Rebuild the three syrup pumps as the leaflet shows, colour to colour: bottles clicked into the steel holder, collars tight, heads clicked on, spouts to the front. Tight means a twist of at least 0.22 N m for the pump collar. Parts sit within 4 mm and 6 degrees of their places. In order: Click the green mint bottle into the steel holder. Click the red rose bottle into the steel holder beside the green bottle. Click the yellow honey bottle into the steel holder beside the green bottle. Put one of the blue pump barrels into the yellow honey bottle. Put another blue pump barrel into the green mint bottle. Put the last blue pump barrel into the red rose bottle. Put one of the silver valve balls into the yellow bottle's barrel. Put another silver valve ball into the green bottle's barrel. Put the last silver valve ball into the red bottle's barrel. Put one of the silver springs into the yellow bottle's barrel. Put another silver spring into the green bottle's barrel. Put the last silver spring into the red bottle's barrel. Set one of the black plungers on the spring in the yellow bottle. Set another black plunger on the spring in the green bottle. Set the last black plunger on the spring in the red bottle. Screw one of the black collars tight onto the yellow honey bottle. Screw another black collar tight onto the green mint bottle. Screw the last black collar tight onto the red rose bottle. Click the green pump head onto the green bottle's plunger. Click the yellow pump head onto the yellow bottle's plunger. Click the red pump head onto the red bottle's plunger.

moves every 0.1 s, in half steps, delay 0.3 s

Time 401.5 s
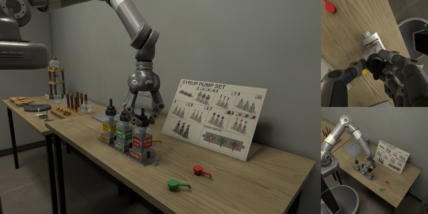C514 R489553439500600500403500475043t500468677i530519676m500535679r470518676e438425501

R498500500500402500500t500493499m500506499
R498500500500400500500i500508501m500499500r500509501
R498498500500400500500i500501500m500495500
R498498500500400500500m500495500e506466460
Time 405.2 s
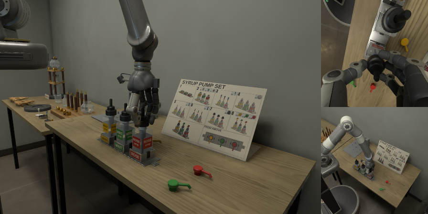C514 R487553438500600501562500578039t500472675i530517674m500534678r470517675e445396453

R502500508500602500500t500508498i500505502m500488498r500504501e495518560
R502500506500602502500t500506498m500489498r500504501
R502500506500602502500t500506498i500503501r500504501
R502500506500600500500t500505498m500487497
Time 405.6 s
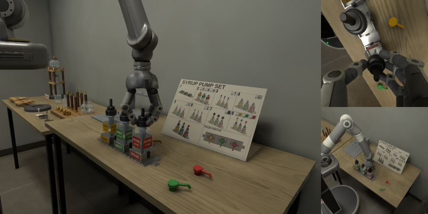C514 R487553439501600500599499512040t500472675i530520676m500535679r470519676e444398463

R502500504500600500500t500506498
R502500504500602500500t500507498m500486497
R502500504500602500500t500509498i500499500m500486497r500499500e491534558
R500500504500602500500t500510497i500499499m500485497
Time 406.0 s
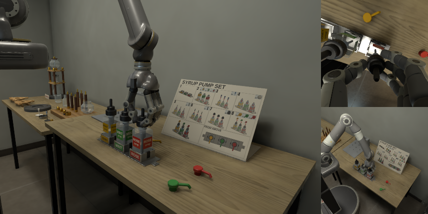C514 R487553439500600500579500439040t500471676i530524677m500535679r470523677e443403475

R500500504502600500500t500510497i500498499m500484497r500497500
R502500502502600500500m500485497
R500500502500600500500t500508498m500486498r500499500
R500500502500602500500t500507498i500500501m500487498
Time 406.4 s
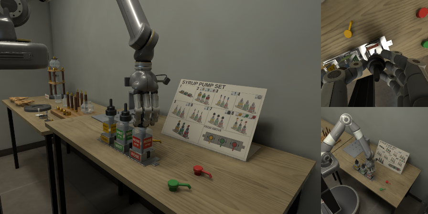C514 R488553440500600500514500401040t500472675i530523677m500535679r470523677e441411487

R500500502502602500500t500506498r500501500e492544542
R500500500502600500500t500505499i500501501m500488498r500502501
R500500500500598500500t500504499i500502500
R498500502500580500500t500504499m500490497r500502500
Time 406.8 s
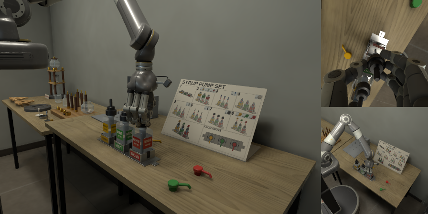C514 R489553440500600500440500420040t500472676i530522677m500535679r470521677e439420496

R498500502502558500500t500503499i500502500m500491498r500502500
R500500502502530500500
R500500502500510500500t500506498m500489497
Rt500508498i500499500m500488497r500499500
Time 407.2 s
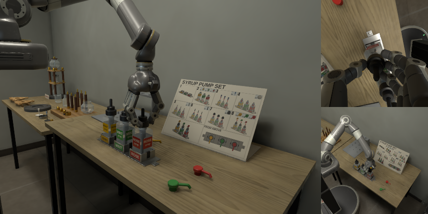C514 R489553439500600500404500473040t500470676i530524677m500533679r470523677e438427501

Rt500509498i500498500m500487497r500498500
Rt500507498m500490498
R500500504500498500500t500502500i500501500m500497500r500501500
Rt500499500i500502500m500501500r500502500
